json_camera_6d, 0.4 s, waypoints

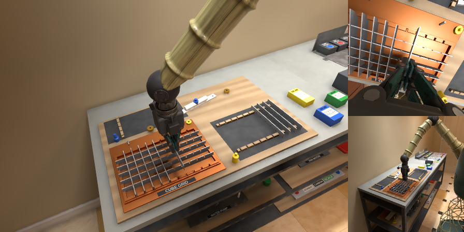R -5 92 693, 10 73 68, 92 -32 21, 1. Base. Camera 1490, -9 -73 -68
{"arm": {"position": [-0.005, 0.092, 0.693], "rotation": [-0.375, -0.604, 0.703, 0.922, -0.323, 0.214], "gripper": 0.001}, "base": [0.000, 0.000, 0.000]}

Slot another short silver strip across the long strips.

{"arm": {"position": [-0.025, 0.108, 0.696], "rotation": [-0.375, -0.606, 0.701, 0.922, -0.318, 0.219], "gripper": 0.000}, "base": [0.000, 0.000, 0.000]}
